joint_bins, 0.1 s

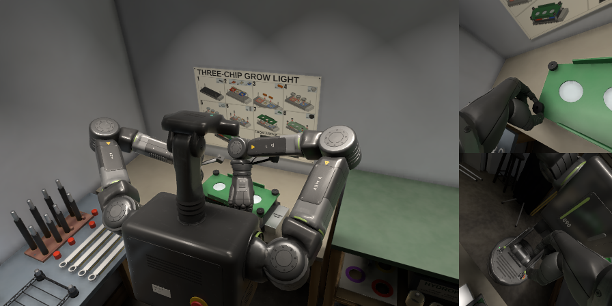R joints 125 14 -106 108 -33 90 64, 284 -41 173, 0 0 -100, -95 -32 0, 20, tips 14 22 124, 15 71 125, 7 43 74, -10 40 66, -21 39 60. L joints 128 47 -125 129 64 -85 119, 450 236 101, -1 0 -100, -80 -60 1, 12, tips 15 -27 124, 15 -65 126, 7 -43 66, -10 -41 59, -22 -41 53. Torso joints 191. Base. Camera -394 -325 896, 76 37 -54, 39 -92 -7

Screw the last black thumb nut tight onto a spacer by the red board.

129 128 129 128 129 128 128 53 128 128 128 128 128 128 128 128 128 128 128 128 128 128 128 128 145 130 130 124 150 83 0 128 128 128 128 128 128 128 128 128 128 128 128 128 128 128 127 128 128 128
